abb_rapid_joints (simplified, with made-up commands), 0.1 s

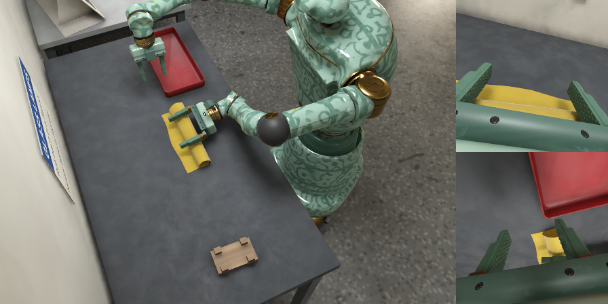R joints 116 35 -94 64 -104 106 -95, 661 -235 104, -1 26 -97, -100 1 1, 65. L joints 110 5 -122 98 43 -104 -26, 658 -6 47, 98 -1 -22, -1 -100 0, 110. Torso joints 168. Base. Camera 833 832 1149, -22 -52 -82, -92 39 0
T_ROB_R: MoveAbsJ [115.8,35.3,-94.0,63.5,-104.4,105.7,-94.6], v10, fine, tool0;
T_ROB_R: g_MoveTo 64.5;
T_ROB_L: MoveAbsJ [109.9,4.5,-121.6,98.2,43.1,-104.2,-26.0], v10, fine, tool0;
T_ROB_L: g_MoveTo 110.0;
Set_torso [168.5];
Set_base [0.0,0.0,0.0];

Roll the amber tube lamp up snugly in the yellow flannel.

T_ROB_R: MoveAbsJ [115.7,35.2,-94.0,63.3,-104.4,105.8,-94.7], v20, fine, tool0;
T_ROB_L: MoveAbsJ [108.6,6.4,-118.5,106.6,47.2,-115.2,-22.2], v400, fine, tool0;
Set_base [0.0,0.1,0.0];
